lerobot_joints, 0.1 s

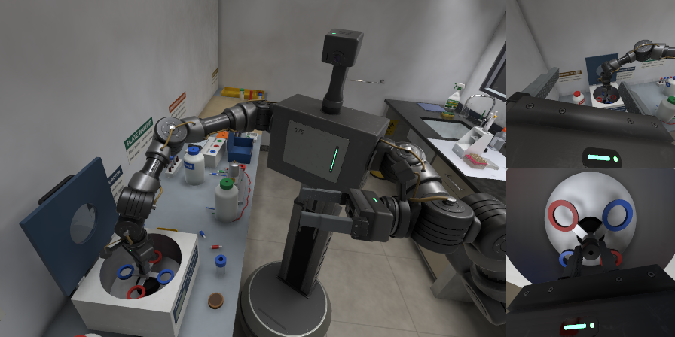R joints 93 20 -127 58 -60 20 -46, 647 -303 168, 0 -1 -100, -2 -100 1, 31. L joints 69 46 -23 115 -56 8 -104, 547 158 644, 41 -91 -7, -87 -37 -32, 110. Torso joints 863. Base. Camera 890 264 940, -69 -46 -56, -59 80 7
{"right_j1.pos": 92.9, "right_j2.pos": 20.1, "right_j3.pos": -127.0, "right_j4.pos": 58.3, "right_j5.pos": -59.9, "right_j6.pos": 20.1, "right_j7.pos": -46.1, "right_grip.pos": 28, "left_j1.pos": 68.6, "left_j2.pos": 45.7, "left_j3.pos": -22.6, "left_j4.pos": 115.4, "left_j5.pos": -56.2, "left_j6.pos": 8.1, "left_j7.pos": -103.9, "left_grip.pos": 100, "t1.pos": 863.2, "forward.pos": 0.0, "left.pos": 0.0, "turn_left.pos": 0.0}

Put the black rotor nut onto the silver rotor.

{"right_j1.pos": 91.1, "right_j2.pos": 21.0, "right_j3.pos": -122.2, "right_j4.pos": 57.0, "right_j5.pos": -63.2, "right_j6.pos": 17.9, "right_j7.pos": -32.0, "right_grip.pos": 1, "left_j1.pos": 68.6, "left_j2.pos": 45.7, "left_j3.pos": -22.6, "left_j4.pos": 115.4, "left_j5.pos": -56.3, "left_j6.pos": 8.1, "left_j7.pos": -103.9, "left_grip.pos": 100, "t1.pos": 862.9, "forward.pos": 0.0, "left.pos": 0.0, "turn_left.pos": 0.0}
